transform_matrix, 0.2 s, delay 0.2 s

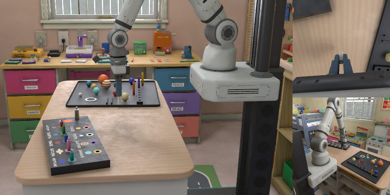R 503 112 109, -1 0 -100, 12 -99 0, 9. Base. Camera 527 1598 553, -9 -95 -30, -100 9 1
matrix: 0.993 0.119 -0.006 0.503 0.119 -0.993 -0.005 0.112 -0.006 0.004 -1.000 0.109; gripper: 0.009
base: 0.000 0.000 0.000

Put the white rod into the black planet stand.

matrix: 0.993 0.120 -0.004 0.547 0.120 -0.993 0.001 0.206 -0.004 -0.001 -1.000 0.112; gripper: 0.000
